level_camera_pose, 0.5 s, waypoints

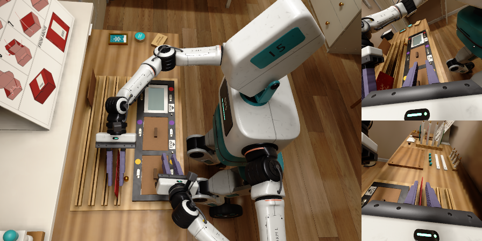R -127 913 255, 3 53 -85, -100 0 -3, 26. L 51 917 350, -17 51 84, 97 25 4, 26. Base. Camera 1018, 9 87 48, 99 -10 0
R468728314503553415400500497026 L513729337483551584597525504026 B500500500

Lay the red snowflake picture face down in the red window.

R468728314503553415400500497000
